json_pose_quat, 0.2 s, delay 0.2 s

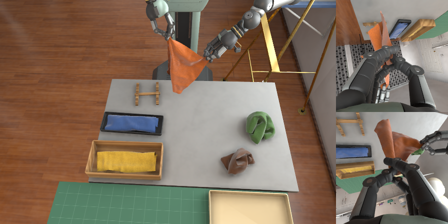R 577 -65 1158, 34 34 -88, -25 93 27, 0, tips 0 3 142, 23 -7 143, 0 15 149, -23 -4 143. L 585 122 1044, 36 -73 -58, 93 25 27, 0, tips 0 4 144, 23 6 143, 0 -9 150, -23 6 143. Base. Camera 1421 11 1870, -54 -6 -84, -5 100 -4
{"right": {"position": [0.577, -0.065, 1.158], "rotation": [0.192, -0.096, 0.963, 0.160], "gripper": 0.000, "thumb": [0.000, 0.003, 0.142], "index": [0.023, -0.007, 0.143], "middle": [0.000, 0.015, 0.149], "ring": [-0.023, -0.004, 0.143]}, "left": {"position": [0.585, 0.122, 1.044], "rotation": [0.423, 0.587, 0.668, -0.173], "gripper": 0.000, "thumb": [0.000, 0.004, 0.144], "index": [0.023, 0.006, 0.143], "middle": [0.000, -0.009, 0.150], "ring": [-0.023, 0.006, 0.143]}, "base": [0.000, 0.000, 0.000]}

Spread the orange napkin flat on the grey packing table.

{"right": {"position": [0.572, -0.063, 1.148], "rotation": [0.208, -0.222, 0.944, 0.125], "thumb": [0.000, 0.013, 0.136], "index": [0.023, -0.008, 0.143], "middle": [0.000, -0.003, 0.143], "ring": [-0.023, -0.005, 0.143]}, "left": {"position": [0.577, 0.136, 1.053], "rotation": [0.390, 0.614, 0.672, -0.141], "thumb": [0.000, -0.009, 0.137], "index": [0.023, 0.005, 0.142], "middle": [0.000, 0.009, 0.142]}}
